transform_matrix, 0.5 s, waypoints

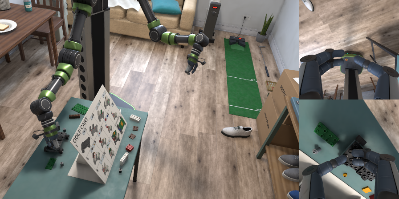R 428 -771 40, 5 -4 -100, -98 18 -5, 11, tips 0 -14 128, 12 14 130, -12 14 130. L 654 156 170, 0 0 -100, 5 -100 0, 20, tips 0 19 129, 12 -18 131, -12 -18 131. Base. Camera 1269 -1211 1142, -42 64 -64, 78 62 10
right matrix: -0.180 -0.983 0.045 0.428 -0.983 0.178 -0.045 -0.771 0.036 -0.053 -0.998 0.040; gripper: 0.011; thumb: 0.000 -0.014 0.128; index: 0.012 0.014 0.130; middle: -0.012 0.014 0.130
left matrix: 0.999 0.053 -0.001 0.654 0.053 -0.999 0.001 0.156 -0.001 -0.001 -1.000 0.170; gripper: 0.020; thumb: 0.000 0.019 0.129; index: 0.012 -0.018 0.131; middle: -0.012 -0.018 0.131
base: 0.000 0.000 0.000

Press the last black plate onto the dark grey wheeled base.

right matrix: -0.179 -0.983 0.044 0.430 -0.983 0.178 -0.034 -0.773 0.025 -0.049 -0.998 0.044; gripper: 0.013; thumb: 0.000 -0.015 0.128; index: 0.012 0.015 0.130; middle: -0.012 0.015 0.130
left matrix: 0.999 0.053 -0.003 0.655 0.053 -0.999 0.004 0.153 -0.003 -0.005 -1.000 0.170; gripper: 0.021
